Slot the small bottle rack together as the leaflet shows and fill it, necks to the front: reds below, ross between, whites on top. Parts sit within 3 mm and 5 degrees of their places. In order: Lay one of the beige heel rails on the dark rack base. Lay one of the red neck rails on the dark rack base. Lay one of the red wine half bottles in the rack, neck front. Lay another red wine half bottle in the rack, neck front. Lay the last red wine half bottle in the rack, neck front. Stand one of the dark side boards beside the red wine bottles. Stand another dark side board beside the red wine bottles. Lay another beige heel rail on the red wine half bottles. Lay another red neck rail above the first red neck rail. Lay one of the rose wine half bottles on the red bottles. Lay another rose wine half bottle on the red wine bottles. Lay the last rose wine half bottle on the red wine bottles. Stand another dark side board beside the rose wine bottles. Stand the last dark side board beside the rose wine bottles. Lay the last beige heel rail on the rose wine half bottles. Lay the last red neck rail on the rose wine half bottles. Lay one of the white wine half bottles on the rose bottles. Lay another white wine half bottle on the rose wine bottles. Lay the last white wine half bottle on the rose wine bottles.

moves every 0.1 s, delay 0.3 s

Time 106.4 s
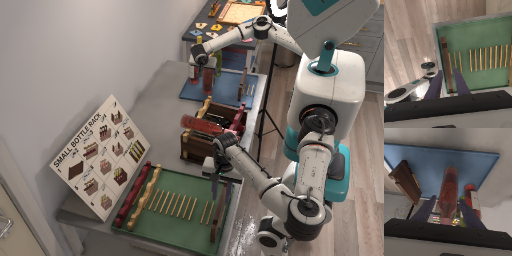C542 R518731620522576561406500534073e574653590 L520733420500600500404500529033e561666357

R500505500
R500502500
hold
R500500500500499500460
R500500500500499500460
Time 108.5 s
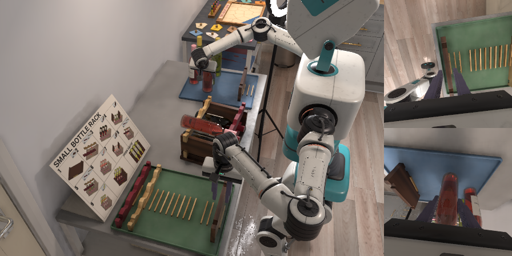C542 R518734620521577561405500533057e574656590 L520733420500600500404500529033e561666357

R498482485500505511500
R496482473501509518500
R495483467500511522500
R495484466499512523500
R496485466497513523500
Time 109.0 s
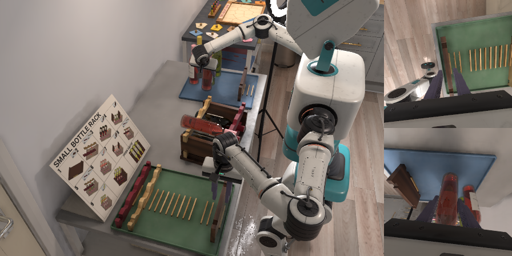C542 R518729617517578560407492536057e576652592 L520733420500600500404500529033e561666357

R495485465496513523500
R495485465495513523500e507488502
R496486464494513522500
R497486464493513522500
R497487463492513522500
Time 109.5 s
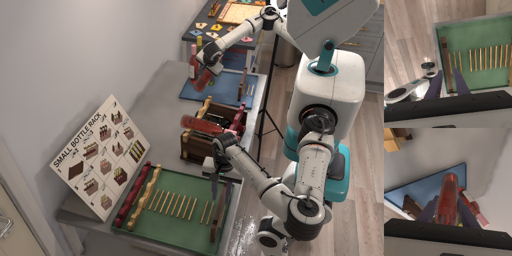C542 R515721599494582557429456555057e582644596 L520733420500600500404500529033e561666357

R498488462491513522500
R498490460490513521500
R499491459488512521500
R500492459487512520500
R501493458487512520500e493500493
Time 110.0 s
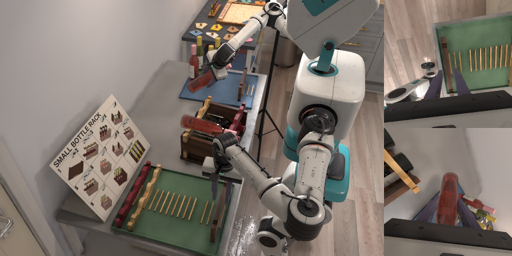C542 R513715579471582550468443576057e584641596 L520733420500600500404500529033e561666357

R501494456486512520500e490501490
R502495454485511519500e488504489
R503497454484511518500e485507487
R503497455482511518500e485509487
R503497454482510517500e483511484
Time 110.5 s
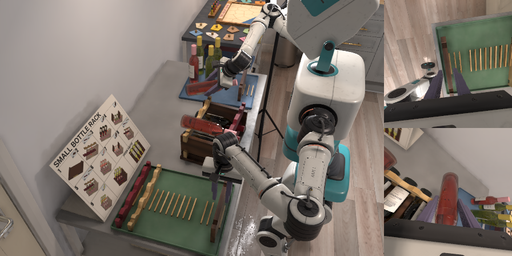C542 R512712558452578541504456589057e581642593 L520733420500600500404500529033e561666357

R504498456482509516500e482514480
R504501459483508514500e483515481
R503510471487505510500e487516485
R501517483492503506500e490518488
R501517492496501503500e494515493
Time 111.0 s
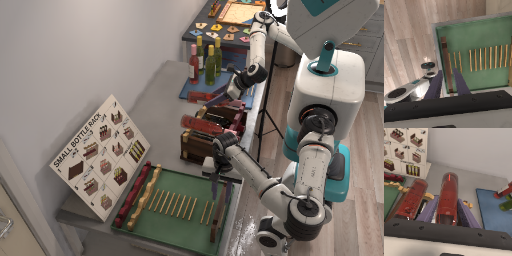C542 R514710530432568528535497594057e571648584 L520733420500600500404500529033e561666357

R501511497e498507498
R501505500e500502500
Re500499499
hold
hold
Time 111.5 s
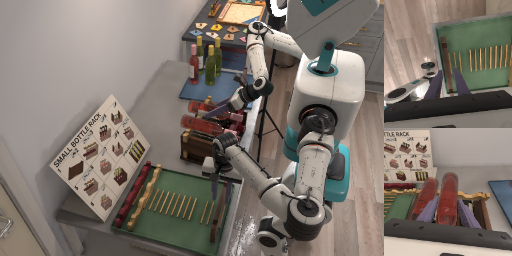C542 R514717521426564522539514591057e566655579 L520733420500600500404500529033e561666357

R500501499
R500503499501500501500
R501505500
R501506500500500501500
R501506500
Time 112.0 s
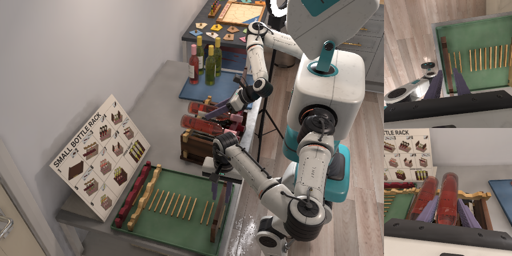C542 R514719521426564522539514591057e566656579 L520733420500600500404500529033e561666357

R500505500
R500505500
R500506500500501500510
R501503500500500500505
R501501500500500500500
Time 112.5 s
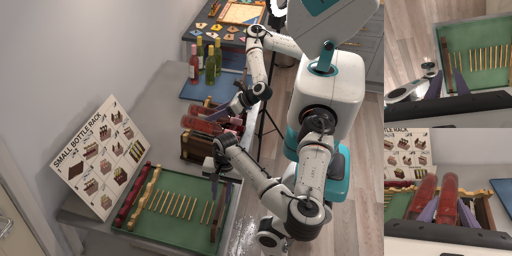C542 R514723521426564522539514591057e566658578 L520733420500600500404500529033e561666357

hold
hold
hold
hold
hold
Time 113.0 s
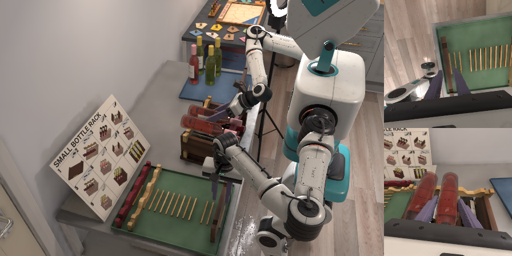C542 R514724521426563523539514591062e565659578 L520733420500600500404500529033e561666357

R501495500
R501488501
R501478504
R501471508503499499500e507478507
R501466518511496496500e511468509
R500464528519493492510
R499464534522492489500
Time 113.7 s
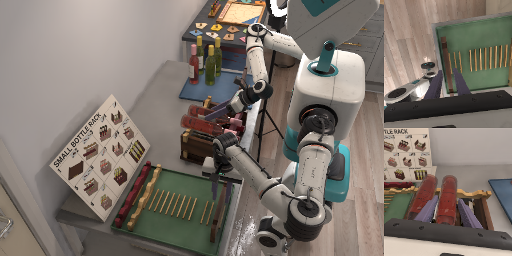C542 R514719522426563522539514591062e566656579 L520733420500600500404500529033e561666357

R499465536523492487500
R499466537523491486500
R499466536523491486500
R499468537523491485500
R499470538522491484500
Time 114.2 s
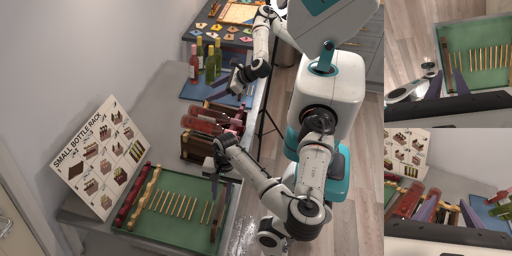C542 R515700537433565535527477594072e575638585 L520733420500600500404500529033e561666357

R497475539521491483500
R496481540520491483500e514487504
R496487542520491482500e513490504
R495490543519491481500
R494494545518491480500
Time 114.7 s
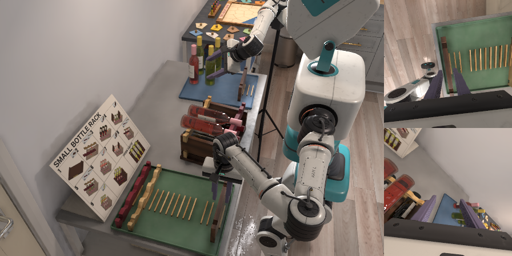C542 R514683558445566552498437578072e585627589 L520733420500600500404500529033e561666357

R493498546518491479500
R492502546517491479500
R492504547516491478500
R492506548515492477500
R491508548514492477500
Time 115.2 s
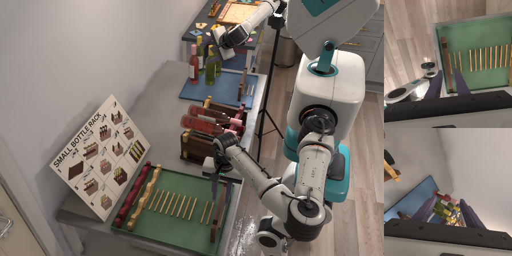C542 R511678582459563566459423548072e590625591 L520733420500600500404500529033e561666357

R490511548513492477500
R490514549513492476500
R490515549512493475500
R489516549511493475500
R489517548509494476500e483526499
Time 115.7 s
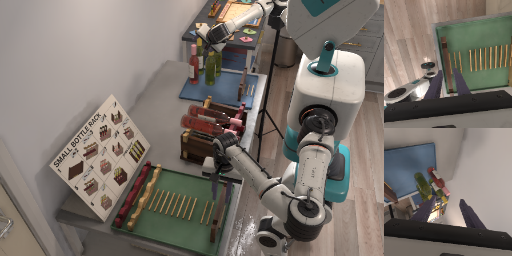C542 R506682609475558578422440520072e588628592 L520733420500600500404500529033e561666357

R489518545508494477500e483532500
R491517538506495480500e484528497
R492513529505496485500
R494508519504497490500
R496506512502498493500
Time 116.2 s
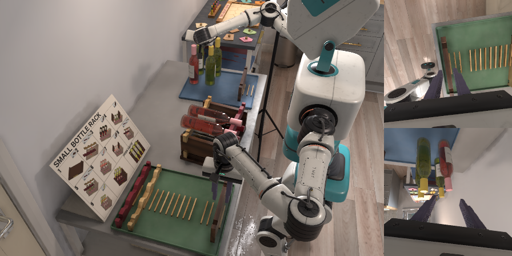C542 R502690634491551585403477504072e579640590 L520733420500600500404500529033e561666357

R498503506501499497500e498508500
hold
hold
hold
hold
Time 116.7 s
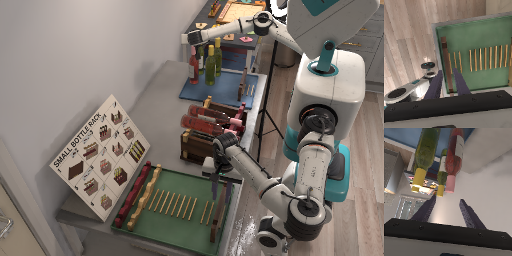C542 R499696647498547588400500498072e574648588 L520733420500600500404500529033e561666357

R500507500500502500500
R500516500500504500500
R500529499
R500539500
R500546500
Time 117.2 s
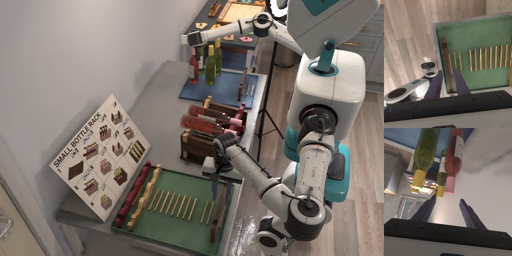C542 R499698647500547588400500500072e573649588 L520733420500600500404500529033e561666357

R500549500e495534497 Le499500500
R500547500
R500543500
R500534500
R500527499
